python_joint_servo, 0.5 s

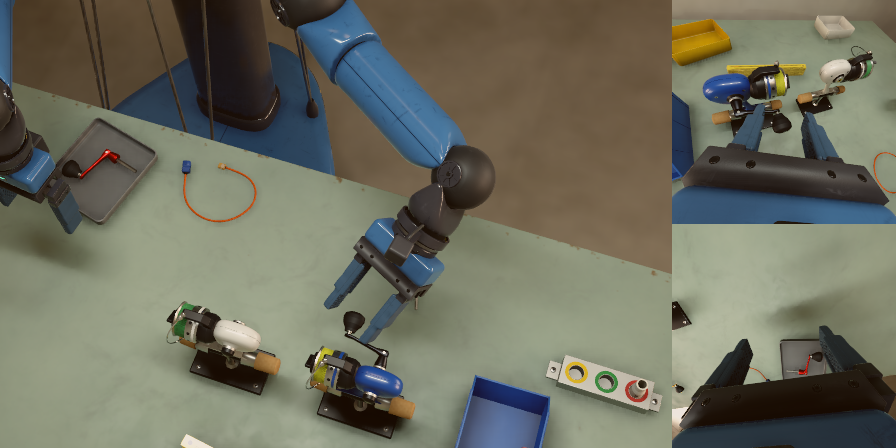R joints -35 23 84 0 -101 -140, 499 77 132, 8 6 -99, -8 -99 -7, 94. L joints 56 18 77 53 -87 101, 499 525 145, 73 -35 -59, -41 -91 3, 52. Torso joints 806. Camera 899 707 1343, -38 -19 -90, -37 93 -4
right.servo_j([-0.605, 0.397, 1.459, 0.009, -1.755, -2.448])
right.gripper.move(0.094)
left.servo_j([0.985, 0.311, 1.344, 0.930, -1.512, 1.760])
left.gripper.move(0.052)
torso.move(0.806)

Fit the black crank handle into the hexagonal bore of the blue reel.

right.servo_j([-0.606, 0.396, 1.462, 0.008, -1.756, -2.447])
left.servo_j([1.011, 0.284, 1.396, 0.932, -1.544, 1.766])
